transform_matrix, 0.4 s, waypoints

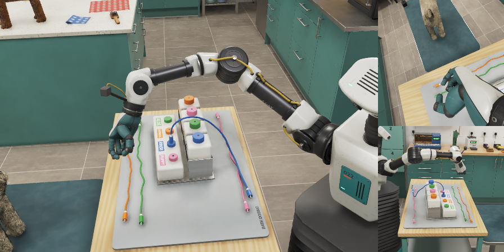R 572 -480 1049, 38 68 -63, 26 -73 -63, 13, tips 17 27 106, 17 67 108, 7 43 74, -10 40 66, -22 39 59. Base. Camera 928 319 1741, -50 -66 -57, -78 62 -3
matrix: 0.885 0.263 0.385 0.572 -0.076 -0.733 0.676 -0.480 0.460 -0.628 -0.628 1.049; gripper: 0.013; thumb: 0.017 0.027 0.106; index: 0.017 0.067 0.108; middle: 0.007 0.043 0.074; ring: -0.010 0.040 0.066; little: -0.022 0.039 0.059
base: 0.000 0.000 0.000

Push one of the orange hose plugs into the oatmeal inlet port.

matrix: 0.790 0.544 0.282 0.590 0.331 -0.767 0.550 -0.462 0.515 -0.342 -0.786 1.003; index: 0.017 0.068 0.107; little: -0.021 0.039 0.059
